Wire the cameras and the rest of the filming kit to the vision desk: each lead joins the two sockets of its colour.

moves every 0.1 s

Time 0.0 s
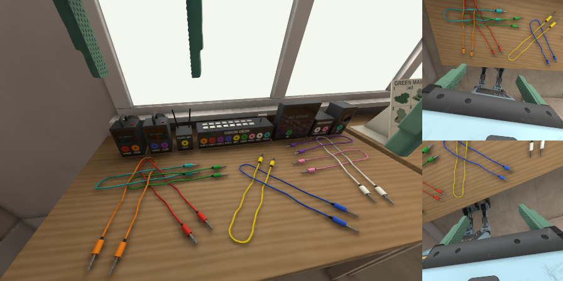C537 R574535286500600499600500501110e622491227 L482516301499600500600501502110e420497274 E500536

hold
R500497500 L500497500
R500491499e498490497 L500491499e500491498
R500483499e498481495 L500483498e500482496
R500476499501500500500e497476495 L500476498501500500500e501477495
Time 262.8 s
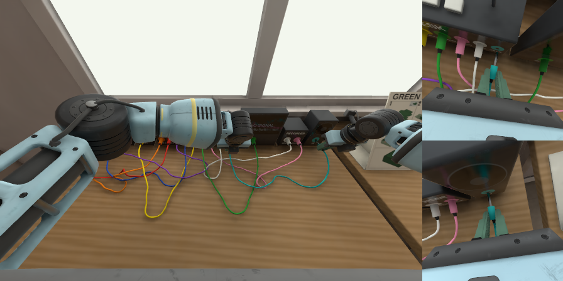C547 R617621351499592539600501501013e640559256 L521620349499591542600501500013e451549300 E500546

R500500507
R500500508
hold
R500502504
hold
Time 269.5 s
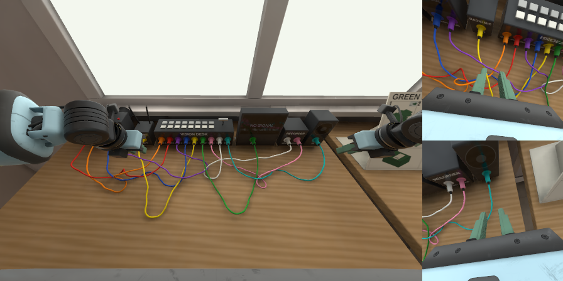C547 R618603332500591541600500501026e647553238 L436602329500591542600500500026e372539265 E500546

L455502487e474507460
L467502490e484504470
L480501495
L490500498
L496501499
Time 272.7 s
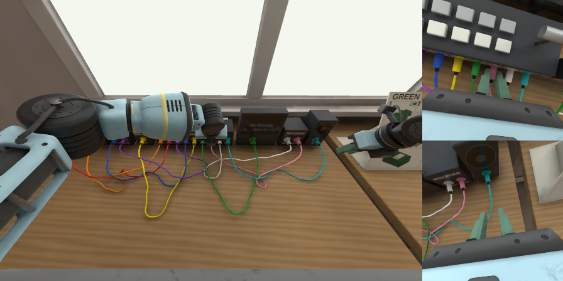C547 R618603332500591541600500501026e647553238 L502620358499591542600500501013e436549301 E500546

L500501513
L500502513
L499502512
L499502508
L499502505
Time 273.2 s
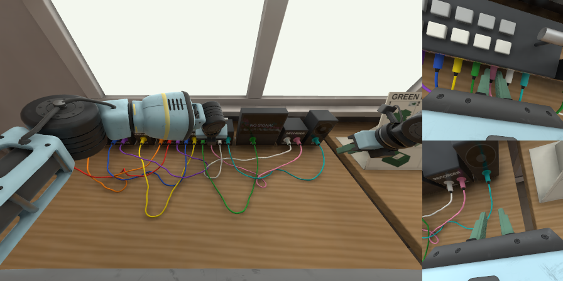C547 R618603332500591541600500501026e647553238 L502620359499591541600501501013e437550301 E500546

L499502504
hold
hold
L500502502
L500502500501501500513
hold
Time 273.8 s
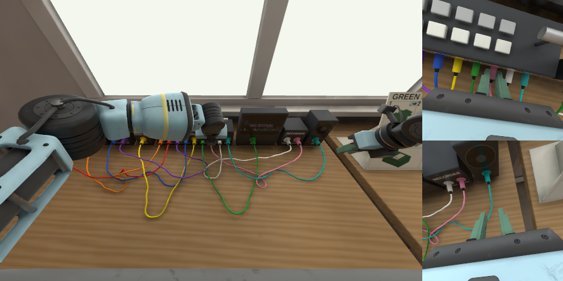C547 R618603332500591541600500501026e647553238 L502620358499591542600501501013e436549301 E500546

hold
hold
L500498499
L500490497500499500500e499491500
L497480493499499500500e496484500
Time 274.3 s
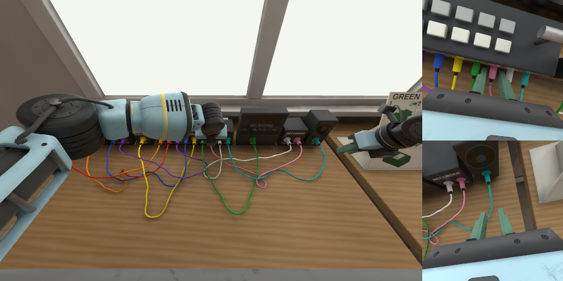C547 R618603332500591541600500501026e647553238 L502618358499591542600501501026e435548301 E500546

L486471483
L472466474
L458473468
L450484466500500500500e444483484
L446491465500500500500e443486479
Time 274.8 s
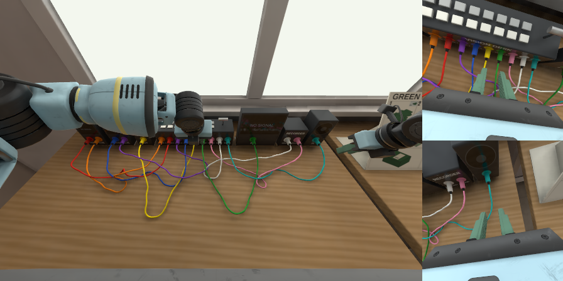C547 R618603332500591541600500501026e647553238 L485605344499591542600500501026e415538296 E500546

L446492465
L446493465500500500500
L447493466
L456494472e458497469
L468496480e470498475
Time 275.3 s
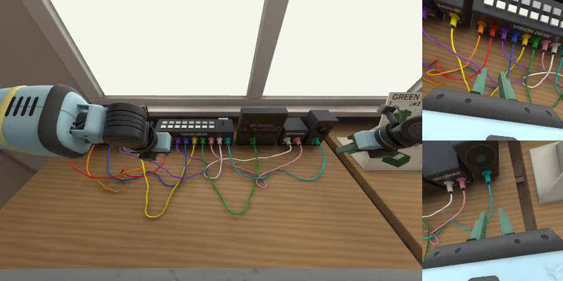C547 R618603332500591541600500501026e648553238 L459601326500591542600500501026e387535280 E500546

L481498487e483499483
L490499493
L496500498
hold
hold
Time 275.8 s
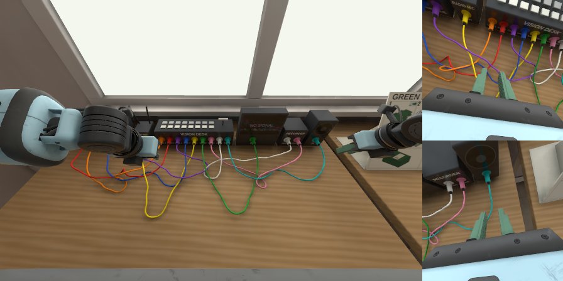C547 R618603332500591541600500501026e647553238 L453600322500591542600500501026e381535275 E500546

L500500500
hold
hold
hold
hold
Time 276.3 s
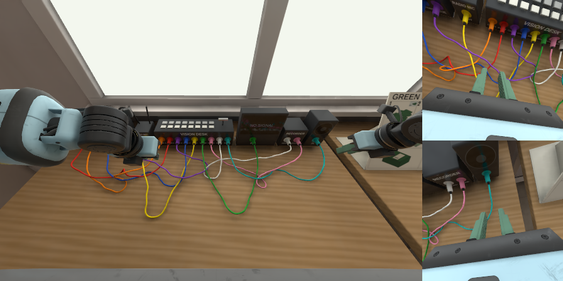C547 R618603332500591541600500501026e647553238 L453600322500591542600500501026e381535275 E500546

hold
hold
hold
hold
hold
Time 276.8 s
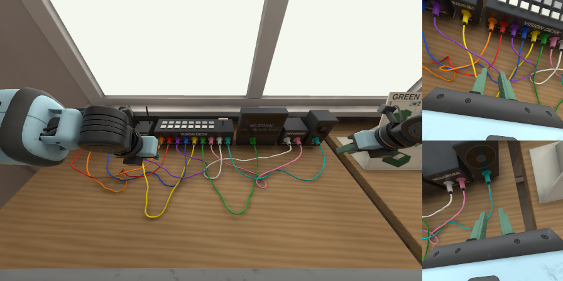C547 R618603332500591541600500501026e647553238 L453600322500591542600500501026e381535275 E500546

done
